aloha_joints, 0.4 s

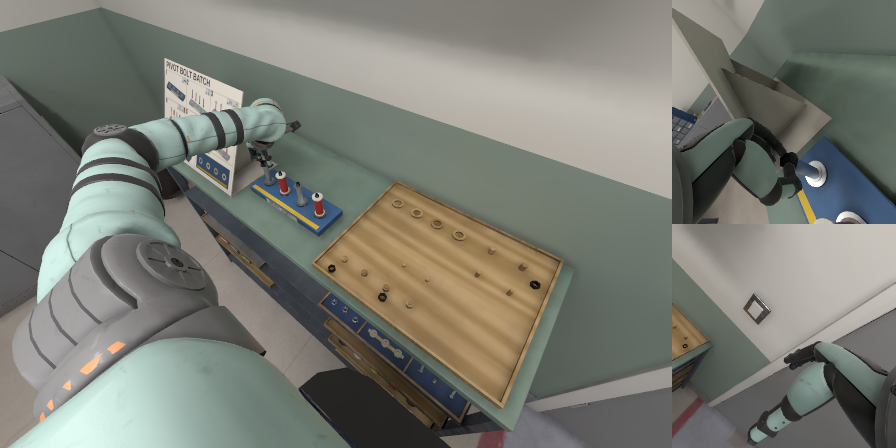R joints 103 99 -51 105 140 -117 75, 406 -351 507, 0 0 -100, 100 0 0, 81, tips 13 -10 103, 18 89 104, 3 90 105. L joints 32 83 -40 79 79 -96 130, 429 638 90, -1 0 -100, 1 -100 0, 6, tips 15 -25 90, 15 -51 91, 5 -36 58. Torso joints 279. Base. Head 40 47. Camera 100 51 581, 45 44 -77, 64 -76 -6
[0.555, 1.444, -0.697, 1.387, 1.381, -1.667, 2.274, 0.07, 0.015, -0.025, 0.090, 0.015, -0.051, 0.091, 0.005, -0.036, 0.058, 1.806, 1.729, -0.888, 1.840, 2.440, -2.046, 1.305, 1.00, 0.013, -0.010, 0.103, 0.018, 0.089, 0.104, 0.003, 0.090, 0.105, 0.279, 0.000, 0.000, 0.000, 0.701, 0.819]

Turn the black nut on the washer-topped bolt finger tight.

[0.303, 1.642, -0.659, 1.464, 1.331, -0.772, 1.183, 0.00, 0.015, -0.032, 0.087, 0.016, -0.044, 0.088, 0.005, -0.036, 0.055, 1.801, 1.725, -0.890, 1.839, 2.433, -2.040, 1.302, 1.00, 0.013, -0.010, 0.103, 0.018, 0.089, 0.104, 0.003, 0.090, 0.105, 0.280, 0.000, 0.000, 0.000, 0.701, 0.819]
